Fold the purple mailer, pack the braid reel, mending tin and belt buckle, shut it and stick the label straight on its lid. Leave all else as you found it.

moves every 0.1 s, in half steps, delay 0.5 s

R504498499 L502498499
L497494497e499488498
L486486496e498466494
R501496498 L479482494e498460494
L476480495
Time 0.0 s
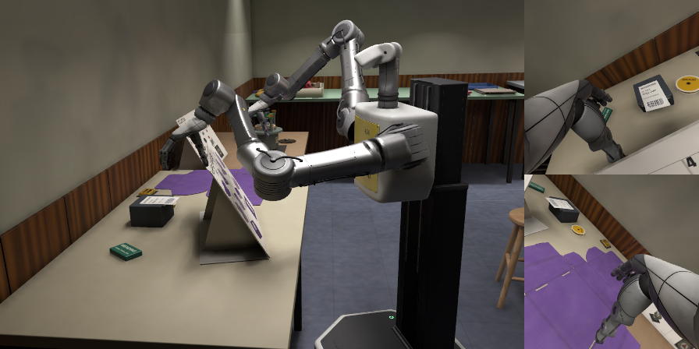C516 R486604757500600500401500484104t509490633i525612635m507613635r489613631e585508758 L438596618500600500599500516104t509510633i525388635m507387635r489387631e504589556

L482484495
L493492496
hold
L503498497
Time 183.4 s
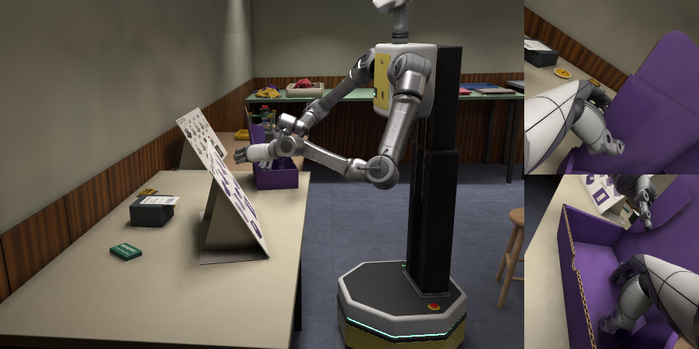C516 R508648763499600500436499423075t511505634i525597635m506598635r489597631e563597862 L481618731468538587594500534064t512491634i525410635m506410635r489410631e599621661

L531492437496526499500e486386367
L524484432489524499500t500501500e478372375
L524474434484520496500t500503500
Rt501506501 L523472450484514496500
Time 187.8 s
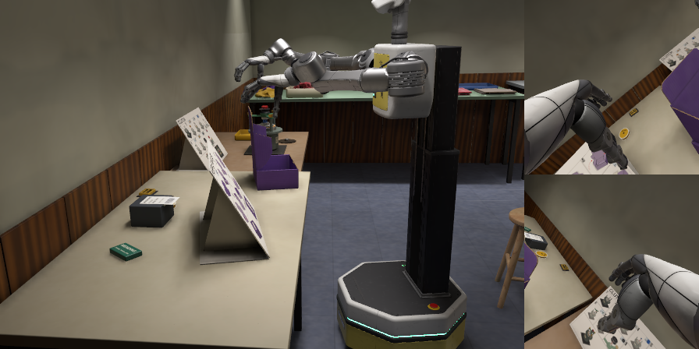C516 R480556829462591484416459464075t511505634i525597635m506597635r489597631e585542905 L496564684460591514586542471104t509510633i525387635m507388635r489387631e601535607

L504498499
hold
B500501500
B502505499
B504510499
B507516498
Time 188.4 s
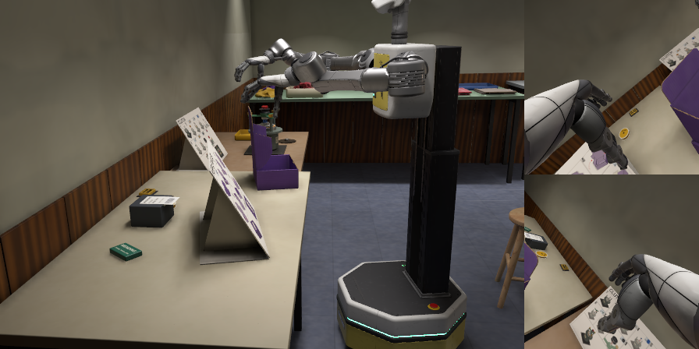C516 R480556829462591484416459464075t511505634i525597635m506597635r489597631e585542905 L496564684460591514586542471104t509510633i525387635m507388635r489387631e601535606

B509522497
B511528496
B513533496
B515537495
B517542494
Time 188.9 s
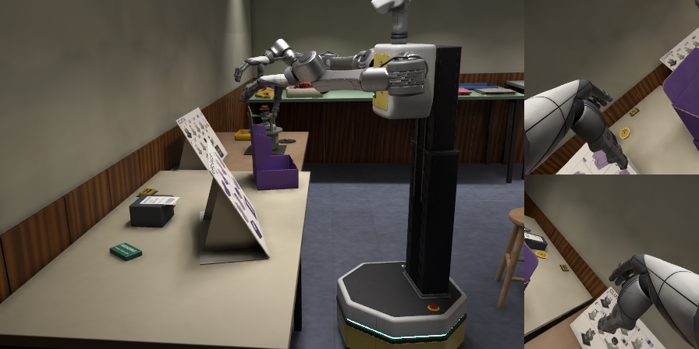C516 R480556827462591484416459464075t511505634i525597635m506597635r489597631e584542901 L495563681460591514586542471104t509510633i525387635m507388635r489387631e600535603

B519547493
B521551493
B523555493
B524559492
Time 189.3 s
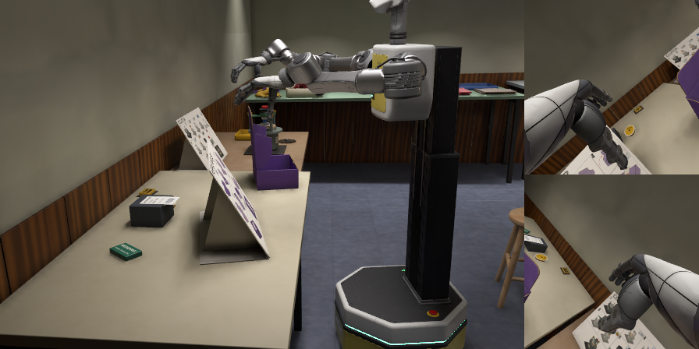C516 R475556813462591485416459465075t511505634i525597635m506597635r489597631e581542889 L489564668460591515585542469104t509510633i525387635m507388635r489387631e593535590

B526563491
B527565491
B528567491
B528569491
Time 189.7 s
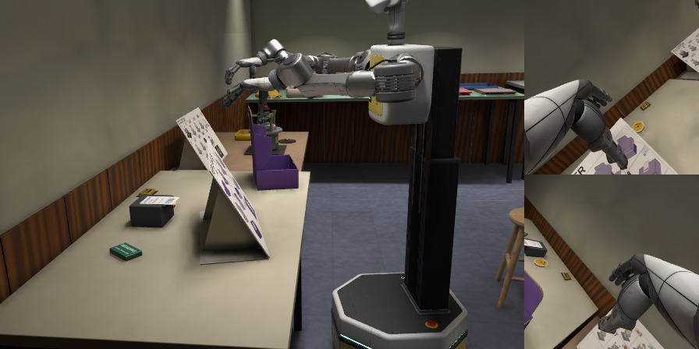C516 R469556798462591485415459467075t511505634i525597635m506597635r489597631e576542869 L480564652461591515585542468104t509510633i525387635m507388635r489387631e582535571

B529571490
B529572490
B530573490
B530573491
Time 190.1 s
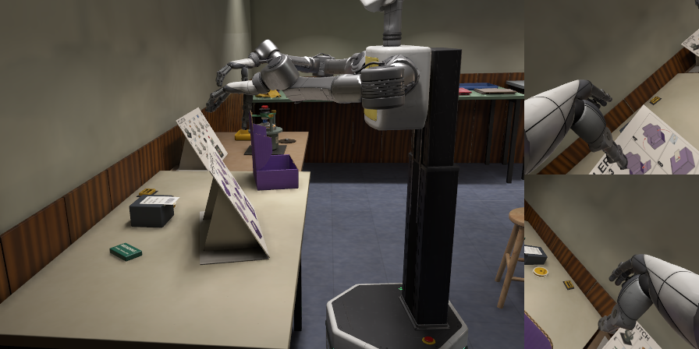C516 R460556772462591486414459469075t511505634i525597635m506597635r489597631e569542844 L466564626461591516584542465104t509510633i525387635m507388635r489387631e568535546

B530573490
B530572490
B529571490
B528569491
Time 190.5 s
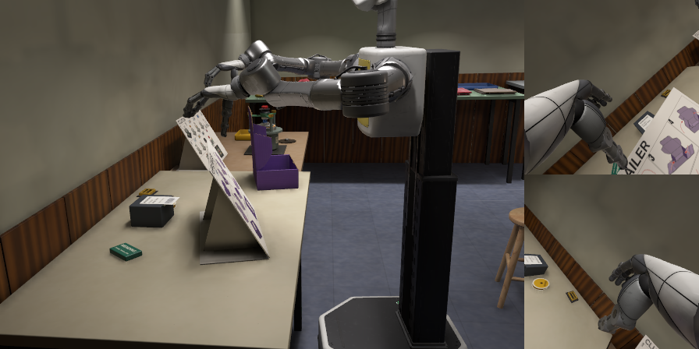C516 R450556748461591488413459472075t511505634i525597635m506597635r489597631e561542817 L452564601462591518583542463104t509510633i525387635m507388635r489387631e552535518

B527567491
B527565491
B526562492
B524559492
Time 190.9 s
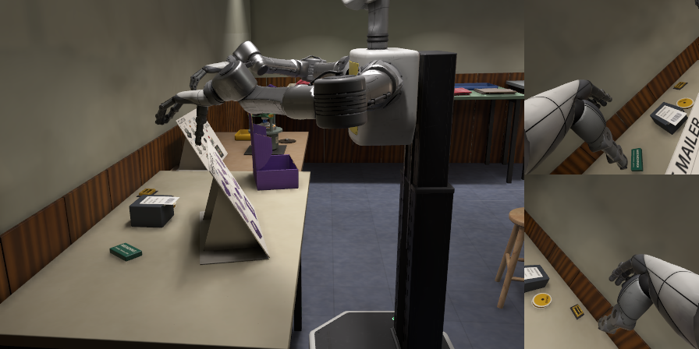C516 R440556726461591489413459474075t511505634i525597635m506597635r489597631e552542789 L439564580462591519582542461104t509510633i525387635m507388635r489387631e534535491

B522555493
B521551493
B520547494
B517542494
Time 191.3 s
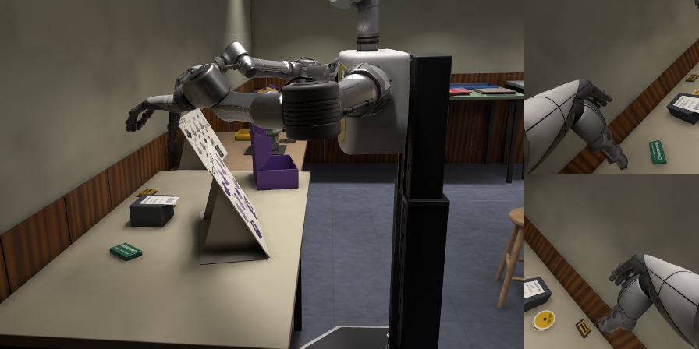C516 R429556704461591490412459476075t511505634i525597635m506597635r489597631e543542764 L425564558462591520581542459104t509510633i525387635m507388635r489387631e518535467

B515538495
B513533495
B511527496
B509521497
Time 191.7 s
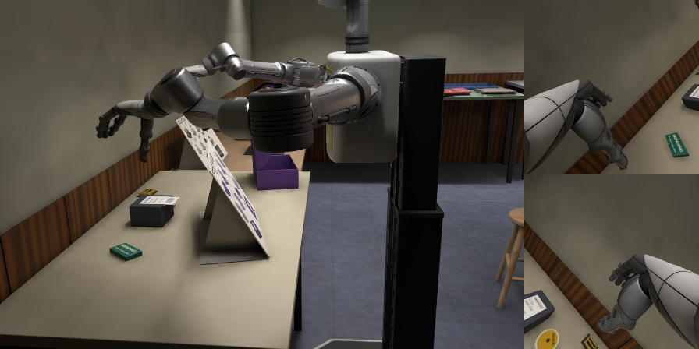C516 R421556686460591490411459478075t511505634i525597635m506597635r489597631e536542745 L413564540463591520580542458104t509510633i525387635m507388635r489387631e504535447

B507516498
B504510499
B502505499
hold
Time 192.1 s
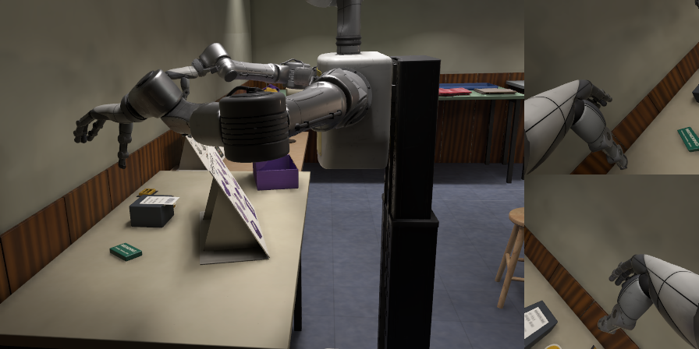C516 R414556674460591491411459479075t511505634i525597635m506597635r489597631e531542732 L404564528463591521579542456104t509510633i525387635m507388635r489387631e495535435

hold
hold
hold
hold
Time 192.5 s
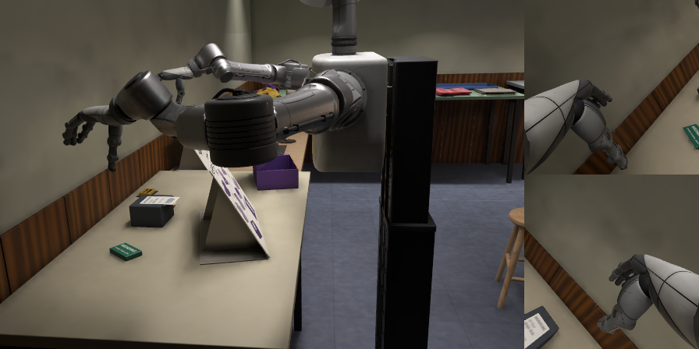C516 R412556671460591491411459479075t511505634i525597635m506597635r489597631e529542728 L402564526463591521579542456104t509510633i525387635m507388635r489387631e492535431

hold
hold
hold
R504520513501500496500t500497500i500503500m500503500r500503500 L504508526497504497500
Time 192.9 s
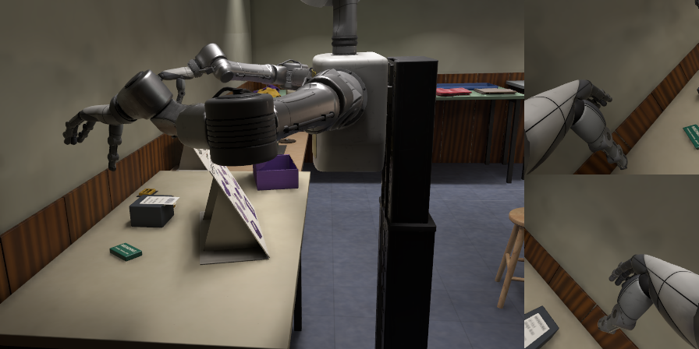C516 R413556672460591491411459479075t511505634i525597635m506597635r489597631e529542728 L402564526463591521579542456104t509510633i525387635m507388635r489387631e492535431

R505544526503500489500t499494500i500506500m500506500r500507500 L504518555496508493500
R506568542504500484500t499493500i500508500m500508500r500508500 L502526585493512492500
R506582548503500482500 L503530601491514490500
R507594546503500482500 L505532609490516488500
R504596534505502482500 L504534607490516488500
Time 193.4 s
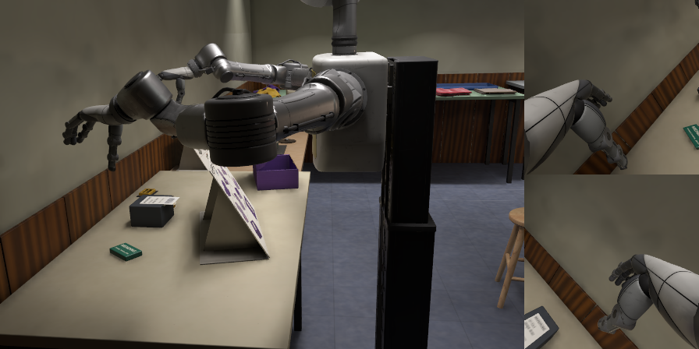C516 R413556672460591491411459479075t511505634i525597635m506597635r489597631e529542728 L402564526463591521579542456104t509510633i525387635m507388635r489387631e490536432

R497600520505504482500 L505542603490516488500e421526579
R491602505503506482500 L502552598490516488500e428524582
R485602492504508484500 L498568584492514488500
R482602480504510484500 L495584568490510488500
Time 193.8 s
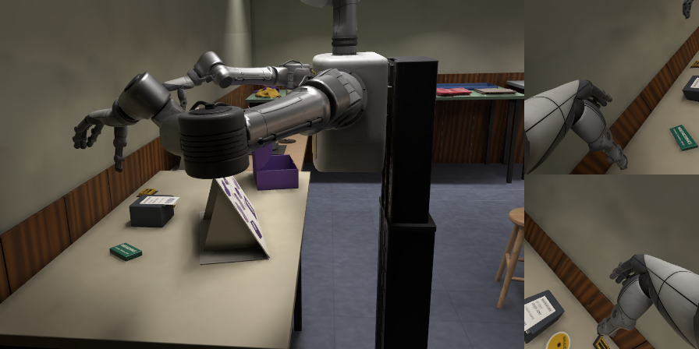C516 R414571680471595493407470479090t510498634i525605635m506605635r489605631e532543728 L403570544472594519578534447104t509510633i525387635m507388635r489387631e474544443

R478600475502510487500 L491596548490506488500
R479600473503508489500 L489604533491502490500
R480598475503508489500 L487608520493502490500
R480594475503508489500 L488608516493502492500
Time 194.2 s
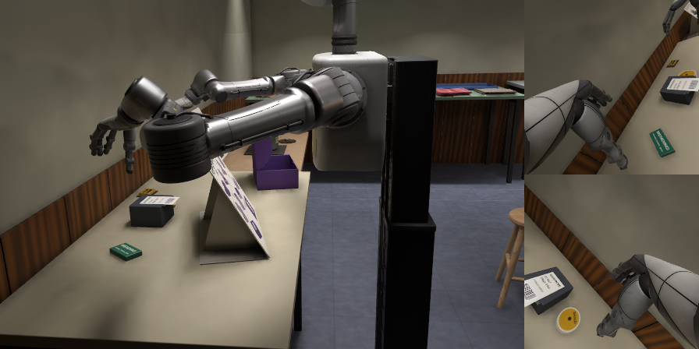C516 R413595684485599496403484481091t510498634i525605635m506605635r489605631e527553726 L403582567484598514573521435104t509510633i525387635m507388635r489387631e459549459

R483582478503508491500 L486608517491502492500e492548542
R489566483504506493500 L486608517491500492500e492544544
R495534489 L487592514494500493500
R499510496 L492572509494500495500
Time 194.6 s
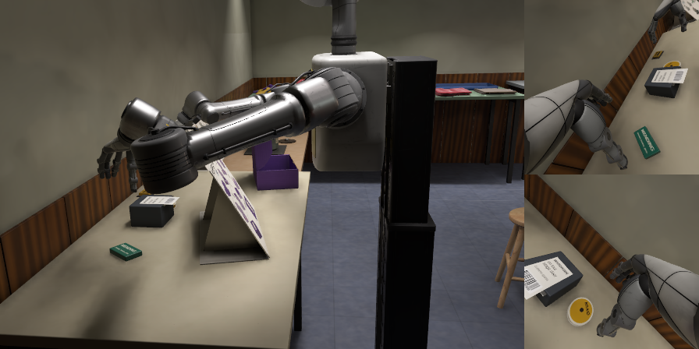C516 R409614680493600498401493487091t510498634i525605635m506605635r489605631e518567719 L401601575491599508573511432104t509510633i525387635m507388635r489387631e454559470

L497540503
L502514499
hold
hold
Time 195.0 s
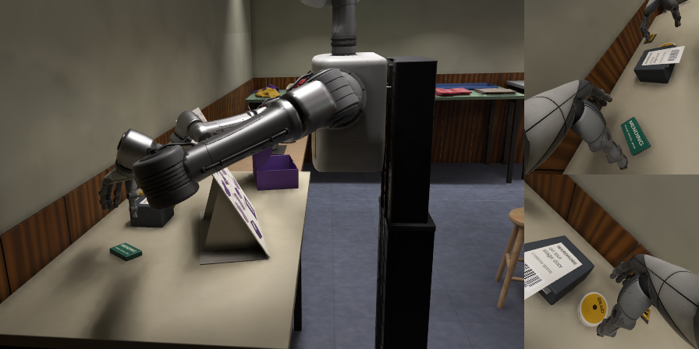C516 R406630677500600500400500491091t510498634i525605635m506605635r489605631e513575714 L399623578498600502572502431104t509510633i525387635m507388635r489387631e453568479

hold
hold
R501496498 L501496498
R501494498
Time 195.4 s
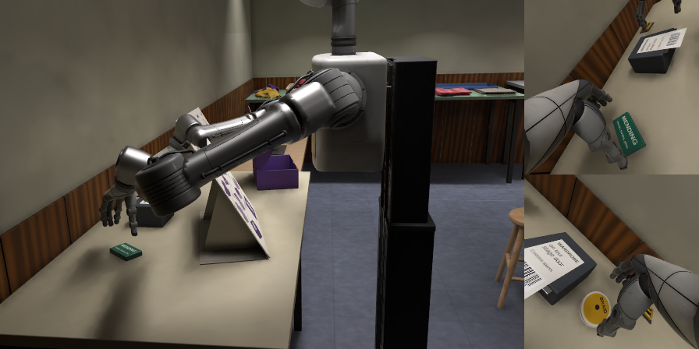C516 R405631676500600500400500491091t510498634i525605635m506605635r489605631e513575714 L398631579500600500572500431104t509510633i525387635m507388635r489387631e453571481

L501496498
hold
hold
hold
R503518497t499497500i500503500m500503500r500503500 L502518499
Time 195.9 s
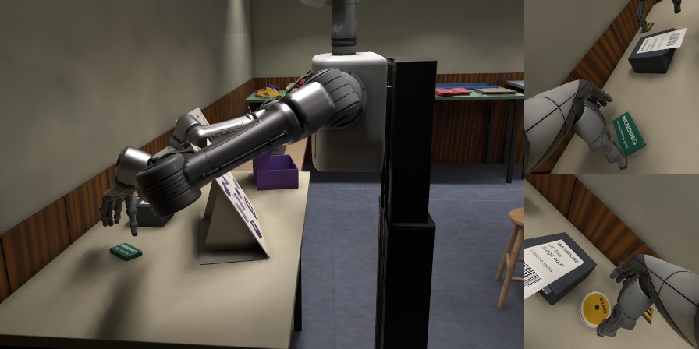C516 R405630676500600500400500491091t510498634i525605635m506605635r489605631e513575714 L398630579500600500572500431104t509510633i525387635m507388635r489387631e453571481

R503540497t499496500i500504500m500504500r500504500 L500540500
R504552499 L501554502
R504550499e496522487 L502552501500498500500
R503546497 L502544499
R503538497 L504538499
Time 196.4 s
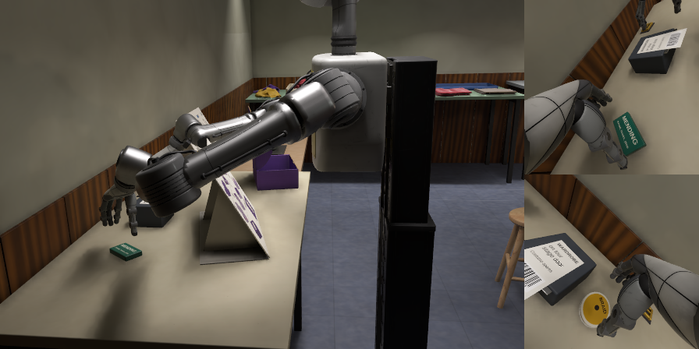C516 R406633676500600500400500491094t510496634i525607635m506606635r489607631e513576713 L398633579500600500572500431104t509510633i525387635m507388635r489387631e453572481

R502534499 L501536498
R502530499 L501532498
R502520499 L502520499
L504506499
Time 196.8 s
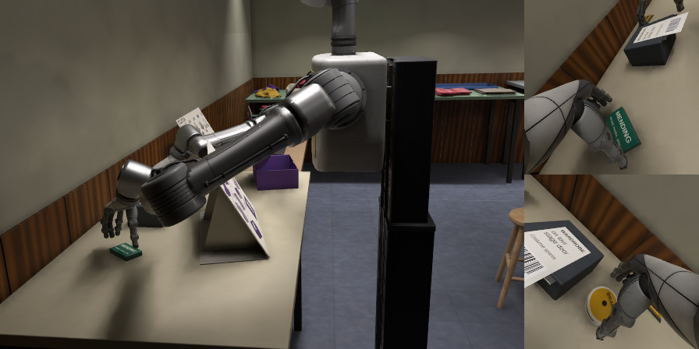C516 R406642676500600500400500491099t509494634i525609635m506609635r489609631e513581711 L397642580500600500573500431104t509510633i525387635m507388635r489387631e455578484

hold
L501498498
Rt500501500i500497500m500498500r500499500 Lt501496501i500502501m500502500r500501500
R501498498t501505500i500494500m500495500r500495500 Lt501493501i500505501m500505500r500505500
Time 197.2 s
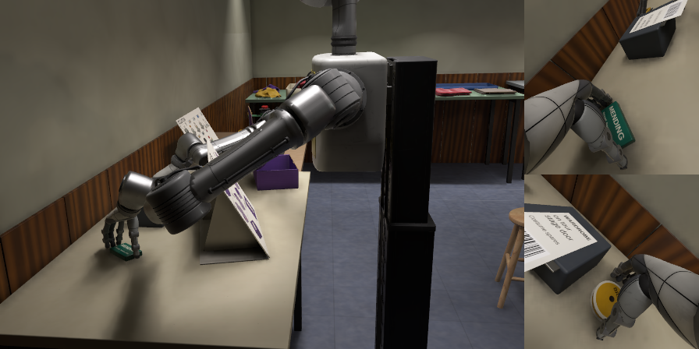C516 R406649676500600500400500491099t509494634i525609635m506609635r489609631e513584709 L397649580500600500573500431104t509510633i525387635m507388635r489387631e457582485

Ri500494500m500494500
Rt501504500i500494500m500494500r500495500 Lt501496500i500504500m500505500r500505500
Rt501504500i500494500m500494500r500495500 Lt501497500i500503500m500505500r500505500
Rt501504500i500494500m500494500r500495500 Lt501497500i500503500m500505500r500505500
Rt501504500i500494500m500494500r500495500 Lt501496500i500504500m500505500r500505500
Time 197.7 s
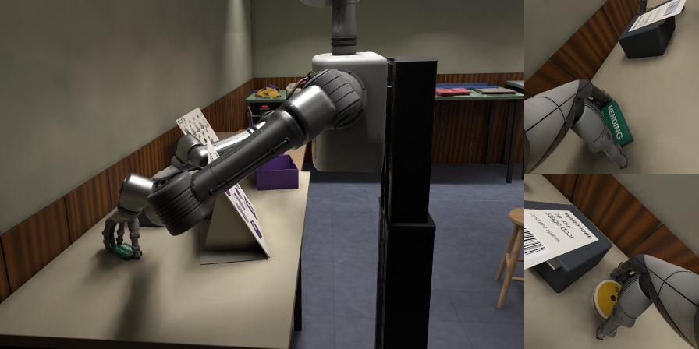C516 R406649676500600500400500491092t510497634i525604635m506606635r489606631e514584709 L397649580500600500573500431098t509505634i525391636m506391635r489390631e457582485

Rt501504500i500494500m500495500r500495500 Lt501496500m500505500r500505500
Rt501504500i500494500m500495500r500495500 Lt500501500i500503500m500499500r500505500
Rt501504500i500494500m500495500r500495500 Lt500496501i500499500m500501500r500501500
Rt500499500i500499500m500495500r500495500 Lt500488501i500503500m500502500r500501500
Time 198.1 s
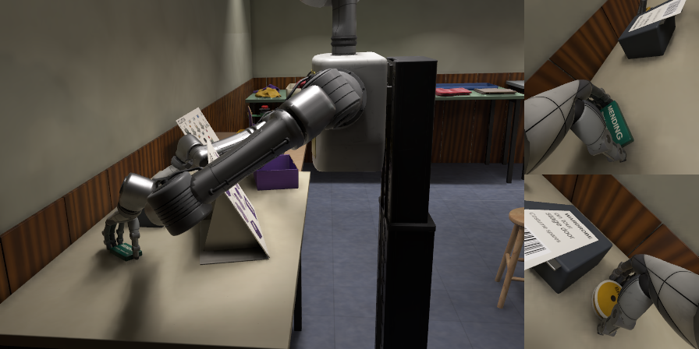C516 R406649676500600500400500491081t511501634i525598635m506600635r489601631e514584709 L397649580500600500573500431090t510501634i525395636m506396635r489395631e457582485

Rt500499500m500495500r500495500 Lt501481501i500507501m500505500r500503500
Rt500507500i500497500m500499500r500494500 Lt501481501i500509501m500506500
Rt501516500i500492500m500499500 Lt500482500m500507500
Rt501522500i499490500m500498500r500498500 Lt500482500i499509501
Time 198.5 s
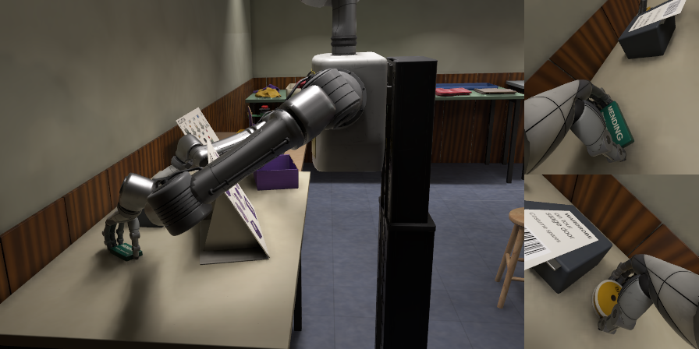C516 R406649676500600500400500491072t511504634i525591635m506594635r489594631e514584709 L397649580500600500573500431088t510502634i525397636m506397635r489398631e457582485

Rt501520500i499490500m500496500r500498500 Lt500482500r500505501
Rt501519499i499489499m500494500r500497500 Lt500482501
Rt501518499i499488499 Lt500482501
Rt501518499 Lt500482501r500504500
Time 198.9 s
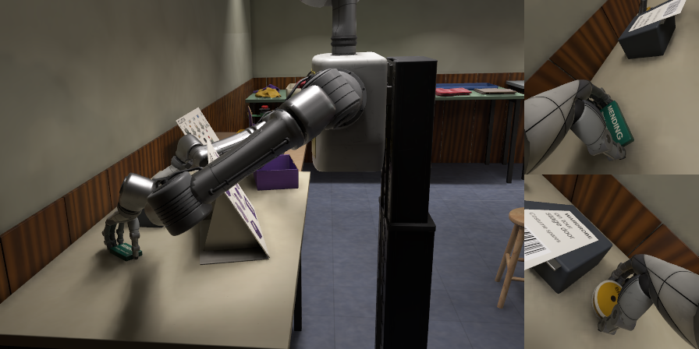C516 R406649676500600500400500491070t511506634i525590635m506593635r489590631e514584709 L397649580500600500573500431085t510499634i525398636m506398635r489398631e457582485

R501494498t501518499 L502494499t500482500i500508501r500503500
R502470499t501519499 L501470498t500482500
R502440499t501519499i499489499 L501442498500502500500t500482500r500504500e483462491
R501414502500502500500t501519499 L502418499t500482501e479446485
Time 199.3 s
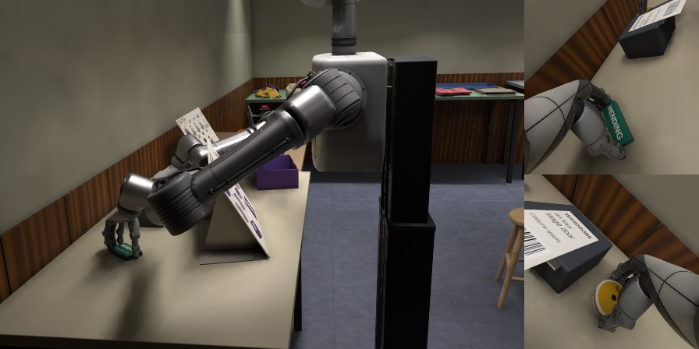C516 R406649676500600500400500491069t511507634i525590635m506593635r489591632e514584709 L397649580500600500573500431085t510499634i524398636m506398635r489398631e457582485

R500402506t500519499 L503408497500504500500t500482501e479442485
R496392514499510504500t500519499 L503404497t500482501e480440487
R496390522500516506500t500519499 L503402495t500482500
R510390528500518506500t500519499 L504398493502502501500t499482500
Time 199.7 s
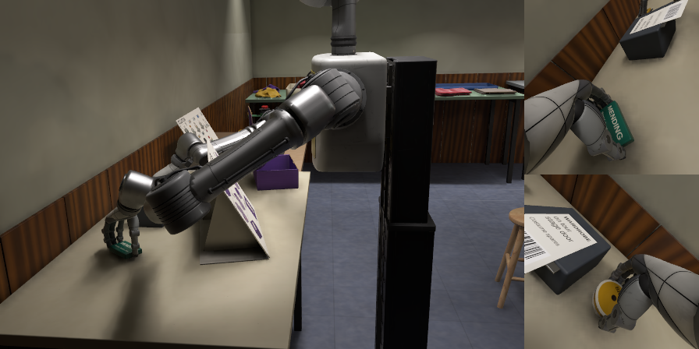C516 R406643676500600500400500491069t511506634i525590635m506593635r489591632e514582711 L397643580500600500572500431085t510499634i525398636m506398635r489398631e455579484

R530398533500514506500t500519499 L509396487506500505500t499482500
R559426531499504504500t500519499 L513392480509498508500t499482501
R581456528501492502500t500519499 L514388475512496511500t499482501
R599480525501480498500t500519499e587436541 L512386471512496511500t499482501e510450457
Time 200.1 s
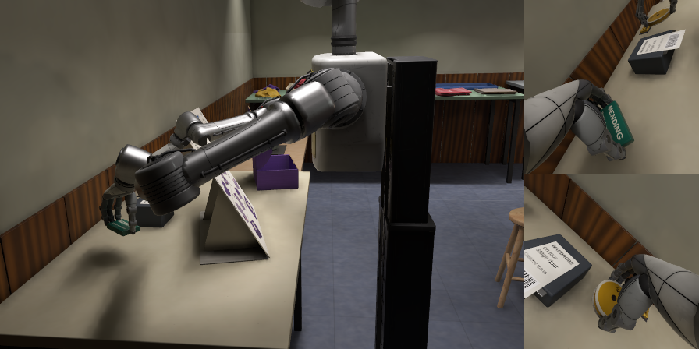C516 R405620680497600500400497500069t511506634i525590635m506593635r489591632e514572716 L398622579499600500571501430085t510500634i525398636m506398635r489398631e452567480

R607494525501476498500t500519499e595426539 L512390469512496511500t499482500e514444456
R613500523499474496500t500519499 L508394458512496511500t499482500e519448453
R616504524499476496500t500519499 L504402443512494511500t499482500
R618502524499476496500t500519499 L496414424512490513500t499482500
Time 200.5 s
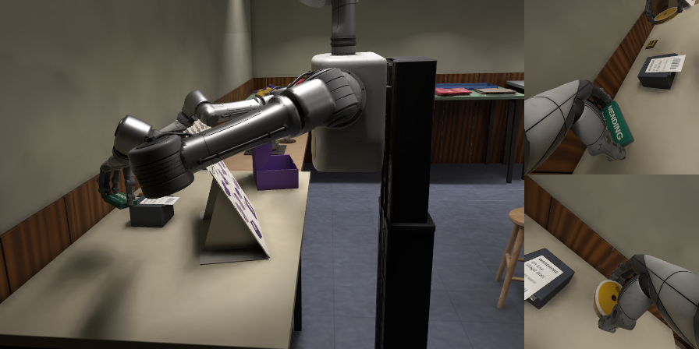C516 R415607686493600500400493501068t511506634i525590635m506593635r489591632e525562723 L399603576494600505572508431085t510500634i525398636m506398635r489398631e453558473

R619502523499478498500t500519499 L490430411510486514500t499482501
R619502523501478498500t500519499 L483446401510484514500t499482501
R616504524501478496500t500519499 L480456397510484514500t499482501
R600502521499480496500t500519499 L482466405508484512500t499482500
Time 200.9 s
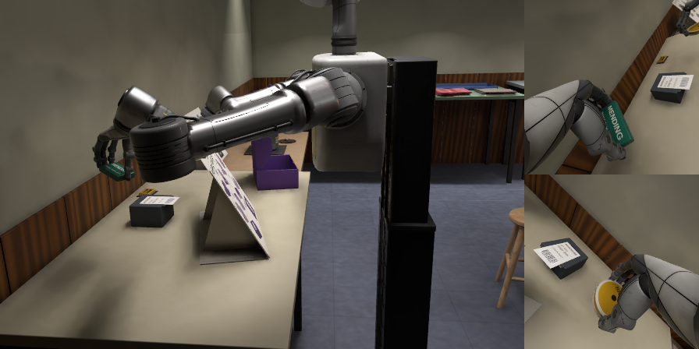C516 R440607692495600500402495483068t511506634i525590635m506593635r489591632e546545730 L400579567483598514573522435085t510500634i525398636m506398635r489398631e457547462

R587502518499484498500t500519499 L485472419507486508500t499482500
R588502516499484496500t500519499 L485476429507488508500t499482500
R604504519499476496500t500519499 L487476433507490508500t499482500e542480467
R618506524499470496500t500519499 L490476436505490509500t499482501
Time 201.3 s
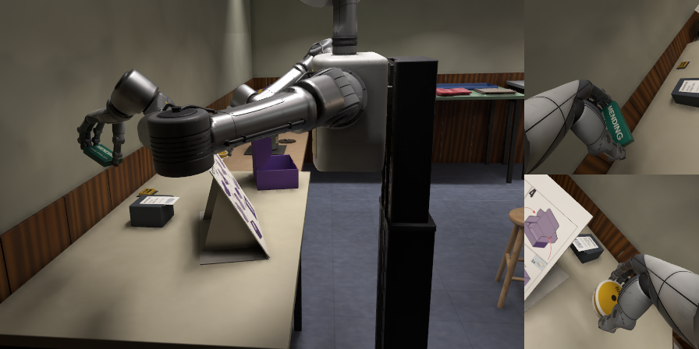C516 R463607696496600500406496467068t511506634i525590635m506593635r489591632e560516727 L396568548472594519577534446085t510500634i525398636m506398635r489398631e469543447

R618508524501474496500t500519499e528452473 L496484457t498482501
R607510523502482493500t500519499e521462479 Lt498482501
R595514524502488493500t500519499 L499498498t498482500
R591516527502492493500t499519499 Lt498482500
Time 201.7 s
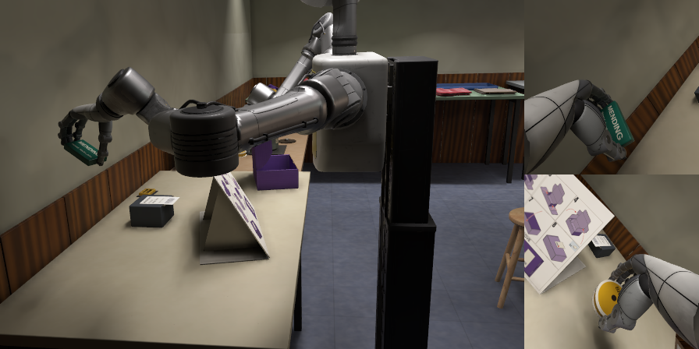C516 R477608700497600500410497457068t511506634i525590635m506593635r489591632e564499721 L393564535466592521579540453085t510500634i525398636m506398635r489398631e479540439

R591516532504492493500t499519499r501497499 Lt498482500
R593518531504492493500t499519499 Lt498482500r501504501
R591520532503490491500t499519499 Lt498482500
R585520535503490491500t499519499 Lt498482500
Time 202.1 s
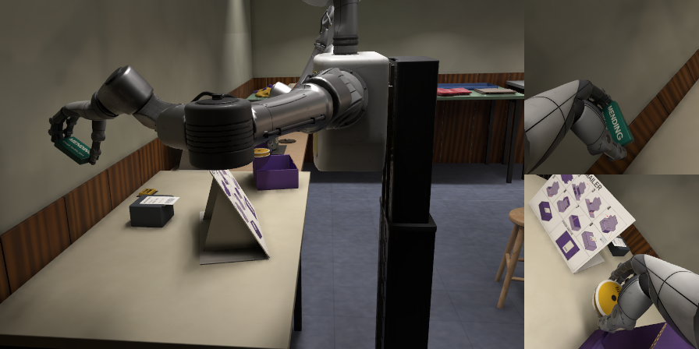C516 R498609705499600501417500445068t511506634i525590635m506593635r489591632e571490716 L392562530463591521579542455085t510500634i525399636m506398635r489398631e483537436

R578520546505492490500t499519499 Lt498482501r500503500
R565520558506496492500t499519499 Lt498482501
R540516572505510494500t499519499 Lt498482501
R512512582501522498500t499519499 Lt498482500
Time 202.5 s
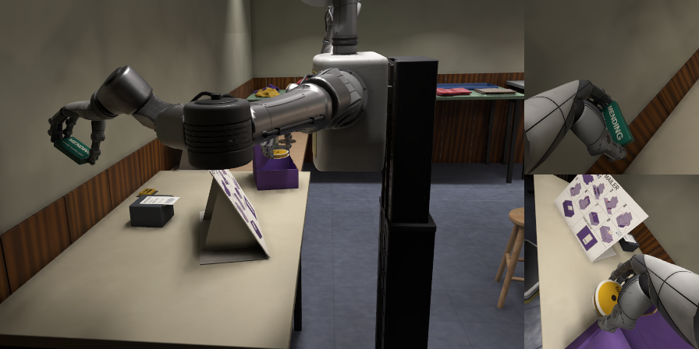C516 R518613712504600504421506439068t511506634i525590635m506593635r489591631e573486713 L392562530463591521579542455085t510500634i525399636m507398635r489398632e483537436

R485508584501530498500t499519499 Lt498482500r500504500
R466508577500534500500t499519499 Lt498482500
R445510554498530507500t499519499 Lt498482500
R429514529498524513500t499519499 Lt498482500
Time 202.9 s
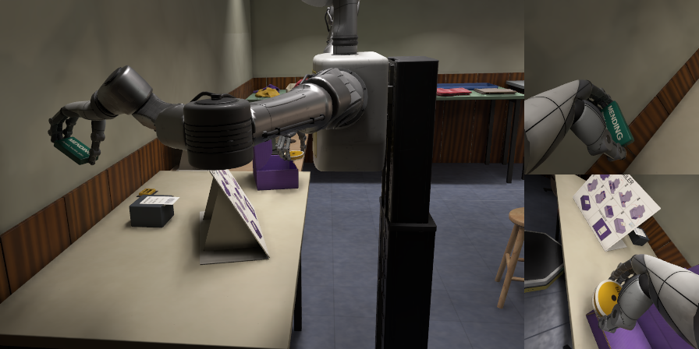C516 R529617725508599506420511441068t511506634i525590635m506593635r489591631e572487713 L392562530463591520579542455085t510500634i525399636m507398635r489398631e483537436

R425516507496518514500t499519499 Lt498482500
R434514494496516514500t499519499 Lt498482501
R460506491t499519499 Lt498482501
R486500494t499519499r500497500 Lt498482501
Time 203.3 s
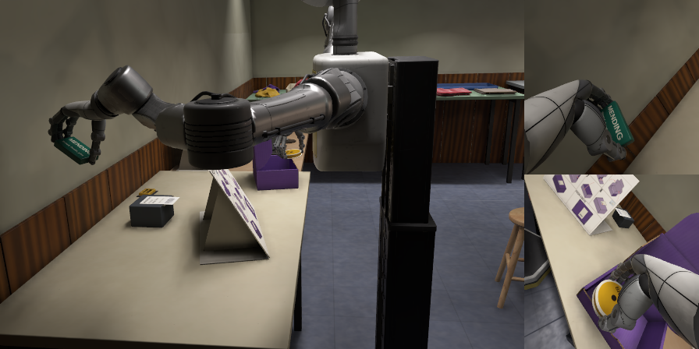C516 R521620739507600503409508459068t511506634i525590635m506593635r489591631e570493717 L392562530463591520579542455085t510500634i525399636m507398635r489398631e483537436

Rt499519499 Lt498482500
R501496496501500502500t499519499 Lt498482500
Rt499519499 Lt498482500
R501498498t499519499 Lt498482500
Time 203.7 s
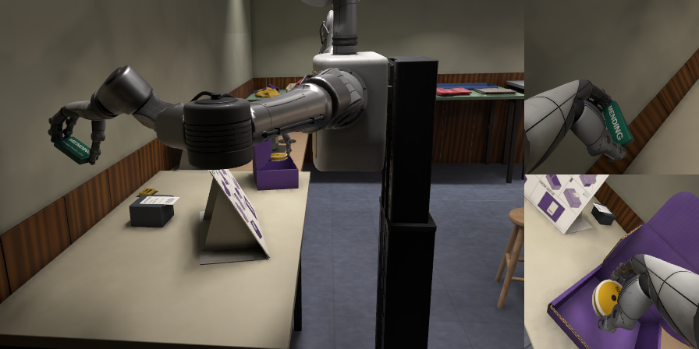C516 R510623739501600499405501467068t511506634i525590635m506593635r489591631e569499721 L392562530463591520579542455085t510500634i525399636m507398635r489398631e483537436

R502504499t499519499 Lt498482500
R501526496t499519499 Lt498482500
R500550492t499519499 Lt498482501
R499574490t499519499 Lt498482501
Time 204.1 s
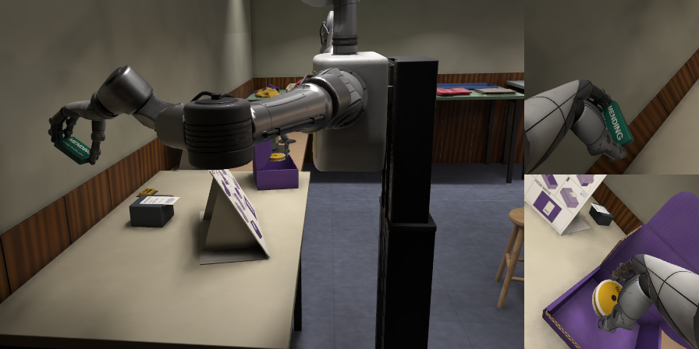C516 R509622738500600500405500468068t511506634i525590635m506593635r489591631e569499721 L392562530463591520579542455085t510500634i525399636m507398635r489398631e483537436

R500582487t499519499 Lt498482501
R500574487t499519499 Lt498481500
R503556491t499519499 Lt498481500
R503542495t499519499 Lt498482500
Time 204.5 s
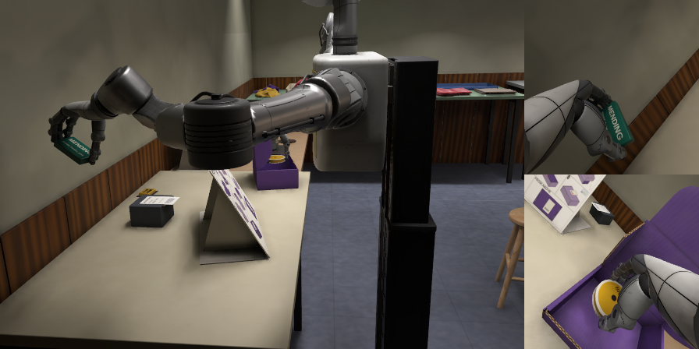C516 R509629738500600500405500467068t511506634i525590635m506593635r489591631e568503722 L392562530463591520579542455085t510500634i525399636m507398635r489398631e483537436

R501534496t499519499 Lt498482500
R501520498t499519499 Lt498482500
Rt499519499 Lt498482500
Rt499519499 Lt498482500
